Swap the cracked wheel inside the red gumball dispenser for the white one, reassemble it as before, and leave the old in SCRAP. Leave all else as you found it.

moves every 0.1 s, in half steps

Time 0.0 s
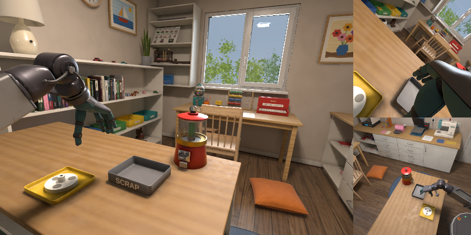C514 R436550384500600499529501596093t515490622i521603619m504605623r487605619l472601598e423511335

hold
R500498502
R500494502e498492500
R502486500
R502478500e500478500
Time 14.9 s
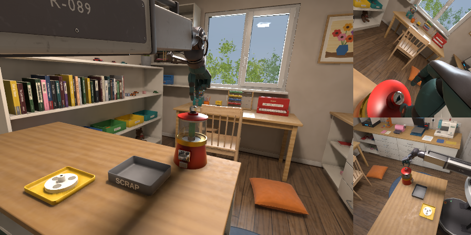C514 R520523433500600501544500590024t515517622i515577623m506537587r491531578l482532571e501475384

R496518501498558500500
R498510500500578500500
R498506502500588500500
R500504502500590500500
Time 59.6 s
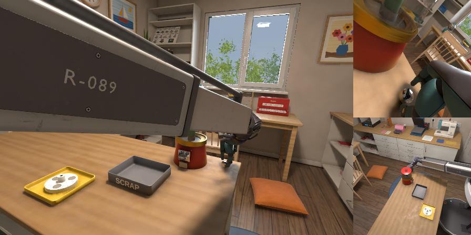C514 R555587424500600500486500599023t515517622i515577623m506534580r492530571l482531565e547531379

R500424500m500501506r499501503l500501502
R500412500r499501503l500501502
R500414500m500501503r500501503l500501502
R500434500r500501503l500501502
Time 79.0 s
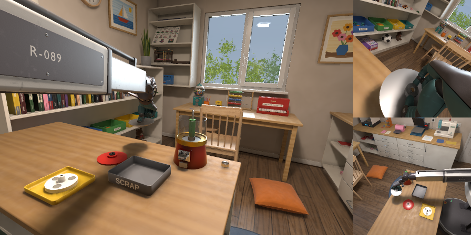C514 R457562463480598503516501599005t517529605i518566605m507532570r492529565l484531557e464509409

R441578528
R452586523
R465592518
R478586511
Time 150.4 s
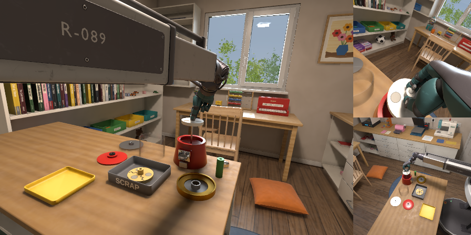C514 R519544433471596505516500599015t515533621i523563623m506564622r492529564l483531557e520495382

R502606500t501510497i500495499
R502588500
R500566500
R500546500
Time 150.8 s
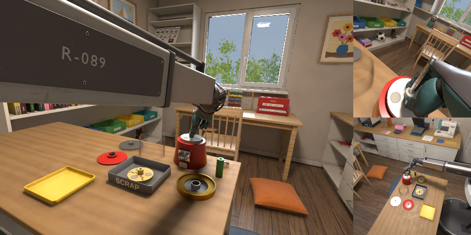C514 R519564433471595505516500599015t515533621i524563623m507564622r492529564l483531557e520511382

R500530500
R502514500
hold
hold
R500500502500498500500t500507498i499497499m499495498
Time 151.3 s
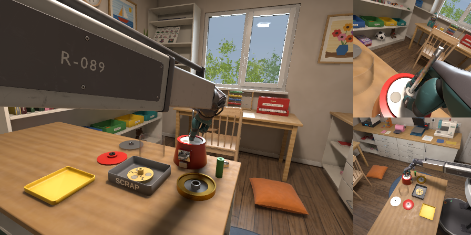C514 R519566433471596505517500599014t516534621i524562623m507564622r492529564l483531557e520514382

Rt500502500i500499500m500498500r500500499
Rt500499500i500501500m500501500r499500500
Rr499500500
R502500500i500501500m500501500r500500499
Rt500499500i500501500m500501500r500500499
R500498500t500497500i500503500m500504500
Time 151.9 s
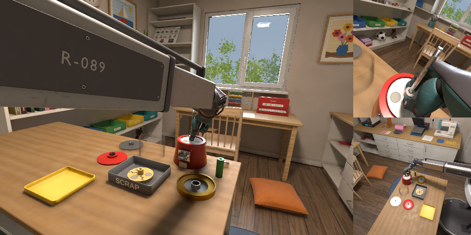C514 R519566433471596505516500599018t516531622i524564623m507566623r492529565l483531557e520514382

R500496502t500492500i500510500m500508500r500500503l500499504
R500484502t499492500i500510499r500501507l499500505
R500466500i500506499m500504500r500501505l499501510
R500438500i500501500r499500503
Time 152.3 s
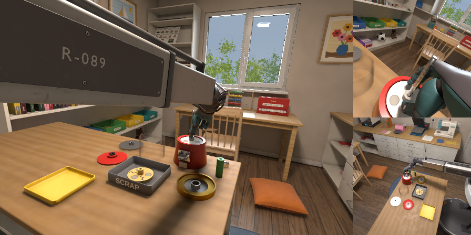C514 R519561433471596505516500599034t515524622i524573623m507573623r492529571l482531564e520511382

R502416500r499501503l500501504
R500400500t500499500r499501503l500501502
R500394500r500501503l501501502
R500394500r500501503l501501502
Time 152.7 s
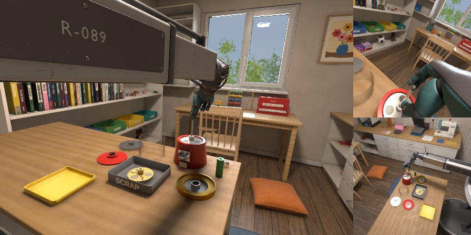C514 R519540433471596505516500599035t515523622i524573623m507573623r492530575l482532567e520494382

R502400498t500498500i500501500m500501500r500501503l501501502
R501420487t500496500i500504500m500503500
R502448473l500500502
R503488452500500502500r500500501
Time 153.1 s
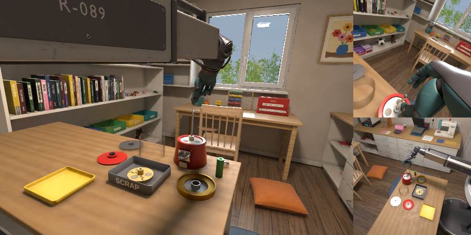C514 R519525429471596505516500599041t515520622i524576623m507576623r491531578l482533569e519480379

R504522436
R505548425500500502500l500500501
R504562417
R505566415500500502500
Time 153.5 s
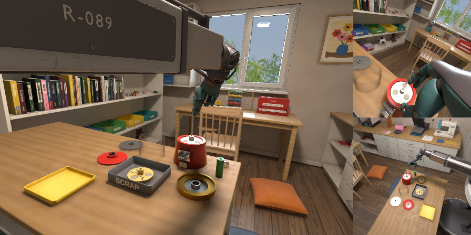C514 R520536413470595506516499599042t515519622i524577623m507576623r491531578l482532570e519487364

R504568417
R505572421498500502500
R504576425
R504584436498498502500
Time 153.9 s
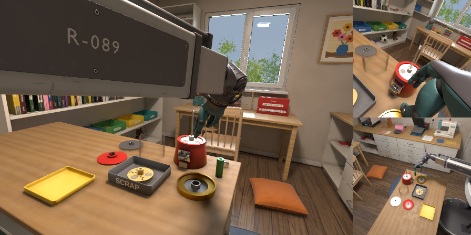C514 R520549398468595506516499599042t515519622i524577623m507576623r491531578l482532570e519500348

R506590443
R504596454
R502598463
R501596477
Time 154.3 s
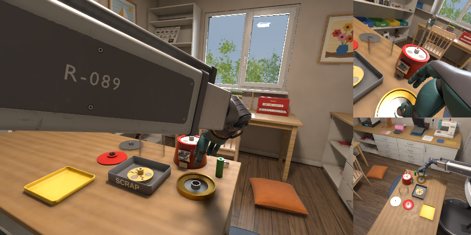C514 R520571387467594506515499599042t515519622i524577623m507576623r491531578l482532570e519516339

R503590485
R503570493500500500500
R502546498
R500522500
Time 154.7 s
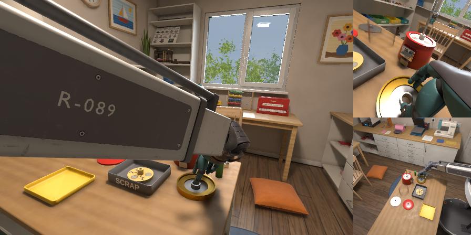C514 R521584385467594506515499599042t515519622i524577623m507576623r491531578l482532570e520529337

hold
R500502502
hold
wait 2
R500512500498502500500
